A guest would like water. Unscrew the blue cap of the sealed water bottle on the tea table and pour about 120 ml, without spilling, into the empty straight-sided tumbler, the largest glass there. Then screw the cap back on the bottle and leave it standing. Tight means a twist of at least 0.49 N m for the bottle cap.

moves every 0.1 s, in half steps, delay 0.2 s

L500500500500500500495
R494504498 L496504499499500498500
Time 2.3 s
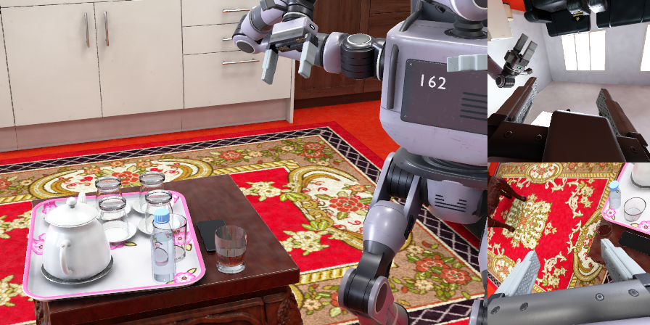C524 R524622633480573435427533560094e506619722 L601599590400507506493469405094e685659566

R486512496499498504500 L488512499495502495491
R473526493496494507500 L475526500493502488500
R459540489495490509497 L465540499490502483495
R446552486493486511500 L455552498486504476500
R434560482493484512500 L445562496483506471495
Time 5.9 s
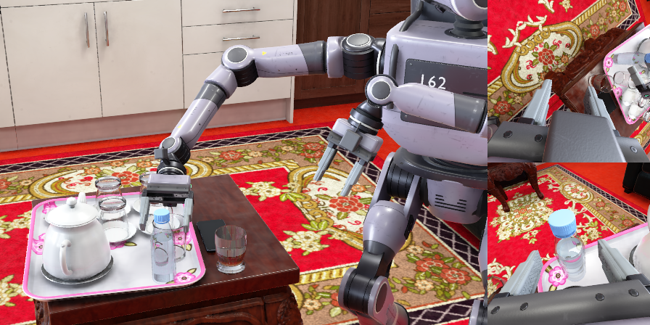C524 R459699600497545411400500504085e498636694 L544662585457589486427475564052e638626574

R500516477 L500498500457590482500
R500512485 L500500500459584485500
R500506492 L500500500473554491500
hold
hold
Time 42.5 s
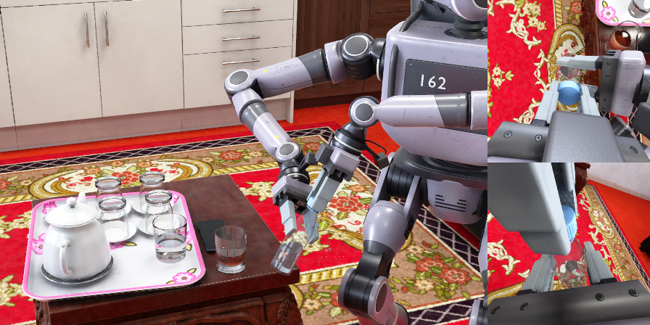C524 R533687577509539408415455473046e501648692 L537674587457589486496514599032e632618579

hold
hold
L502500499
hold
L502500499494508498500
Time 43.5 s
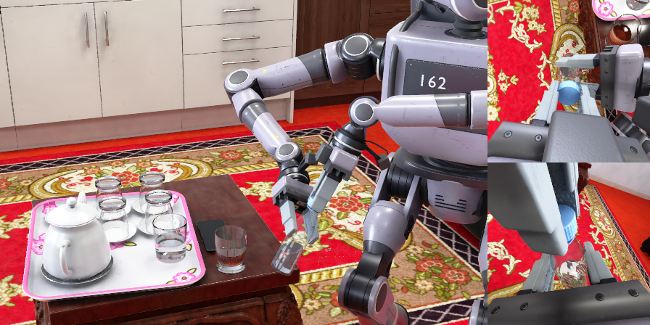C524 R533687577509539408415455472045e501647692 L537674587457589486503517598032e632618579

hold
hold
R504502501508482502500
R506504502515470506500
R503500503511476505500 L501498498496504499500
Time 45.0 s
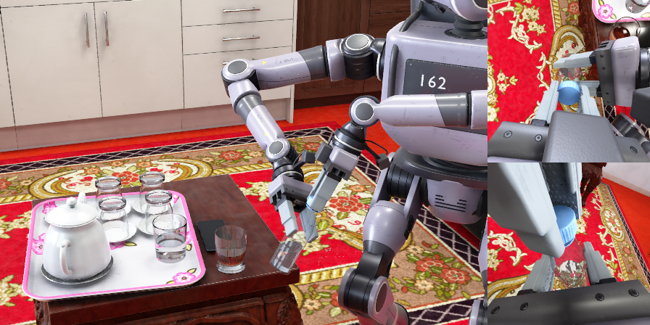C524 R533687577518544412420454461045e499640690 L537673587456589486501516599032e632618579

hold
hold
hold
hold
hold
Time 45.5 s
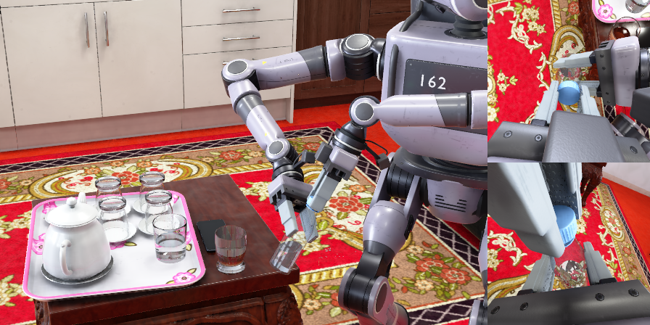C524 R533687577518544412420454461045e499640690 L537673587456589486501516599032e632618579

hold
R505504503
hold
hold
hold
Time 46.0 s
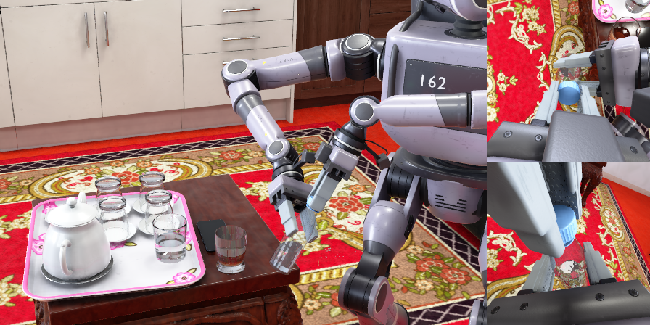C524 R533687577518544412420454461045e499640690 L537673587456589486501516599032e632618579

hold
hold
hold
hold
hold
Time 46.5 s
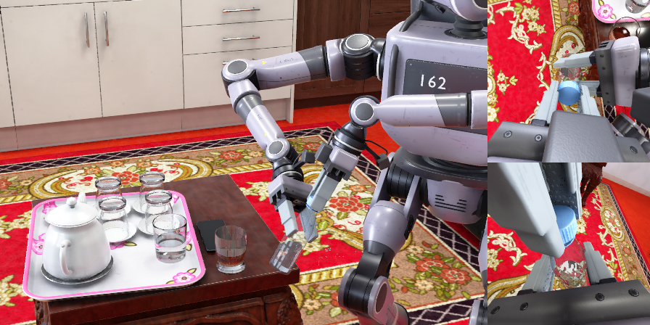C524 R533687577518544412420454461045e499640690 L537673587456589486501516599032e632618579

hold
hold
hold
hold
hold
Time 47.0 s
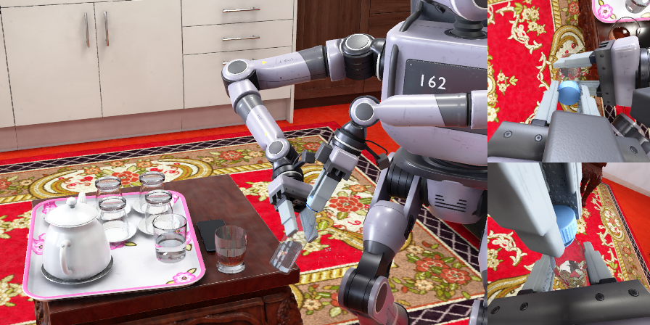C524 R533687577518544412420454461045e499640690 L537673587456589486501516599032e632618579

hold
L504504499495510497520
hold
hold
R505502503504492501500
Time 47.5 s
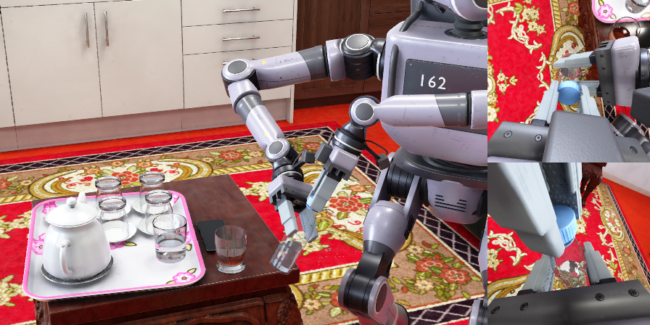C524 R533687577518544412420454461045e499640689 L537673587456589486501516599033e632618579

R500498500
L501494502
L505488503499500498503
L511478505500500500500
L516468509501498502505
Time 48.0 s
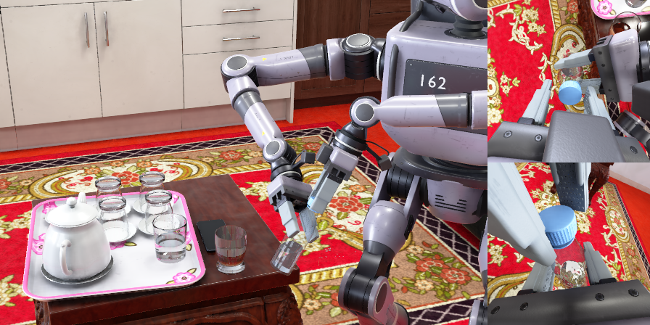C524 R534688578522546414422455456045e498637688 L538673587457589485505519598055e633617579

R491500502499502498500 L527464509503494505500
R478500504499504496500 L536466514504490509505
R456502509500510492500 L541470515507486514500e546484467
R439504513501514488500 L547478519509480519505e553492464
R417508517502518486500 L551484518511476522500
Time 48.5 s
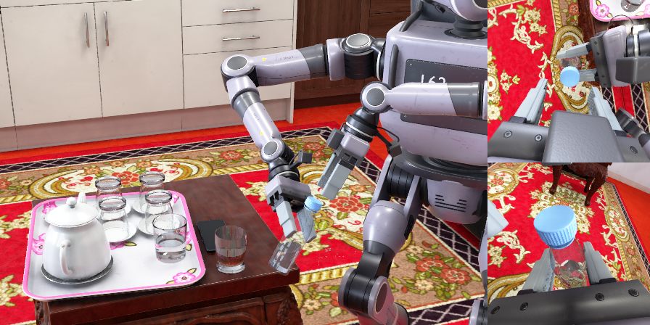C524 R530688578521545413420457458045e498637690 L545665589453587484499517599065e641612573

R406508520500520484500 L551486518513476522500
R399506521501520482500 L547486517511478522500
R399508523503522482500 L541490515509480519500
R397506520503522482500 L530492510507484512500
R397508522501522482500 L521496508506490508500
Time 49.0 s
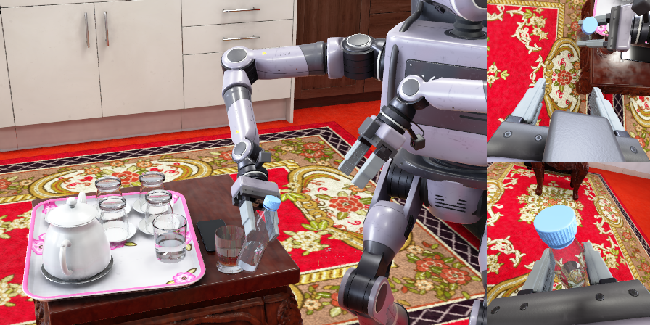C524 R507690583513544411409471472045e498632696 L558660593440578481476505597070e654611566

R397508520501522482500 L509498505
R399510523501522482500 L504500501
R401510521501520482500 L500500500500500500500
R403512522501520482500
R414518518502518486500 L500500500
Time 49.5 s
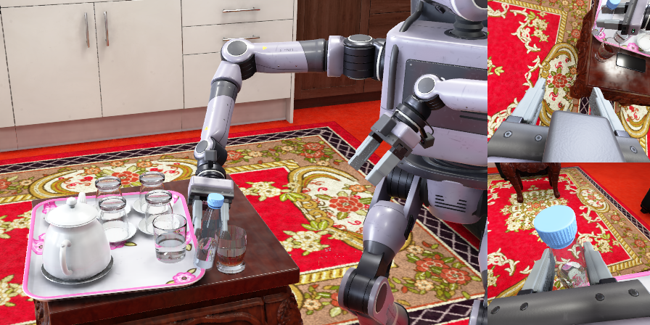C524 R480693589503544410401488491045e498629694 L561659594437575480470501595070e656611565

R427528516501514488500
R445534510500510492500
R463534507
R480530505
R493524502
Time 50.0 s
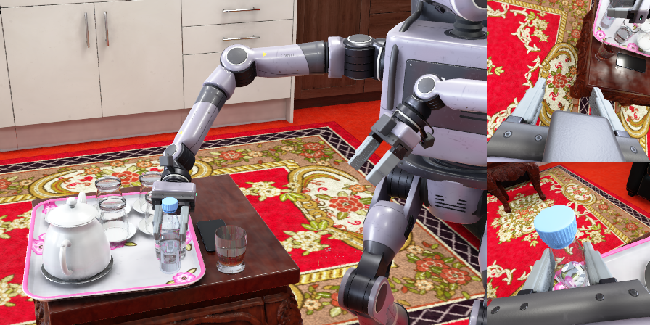C524 R460699593497544410400500503045e498633687 L561659594437575480470501595070e656611565

R498514501
R500508500
R500504500
hold
hold
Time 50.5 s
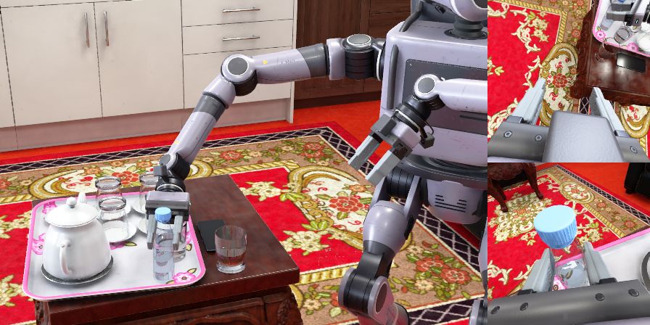C524 R458704593497544410400500504045e498636685 L561659594437575480470501595070e656611565

hold
hold
hold
hold
hold
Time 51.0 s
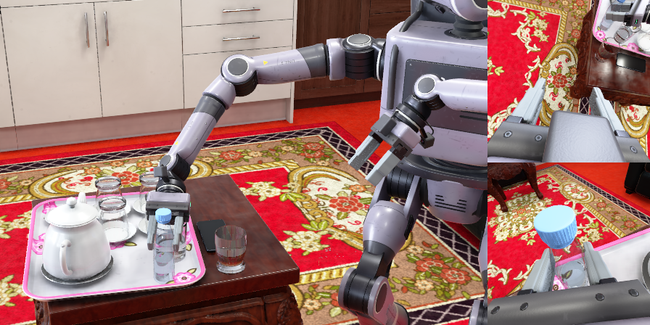C524 R458704593496544410400499504045e498636685 L561659594437575480470501595070e656611565

hold
hold
hold
hold
hold
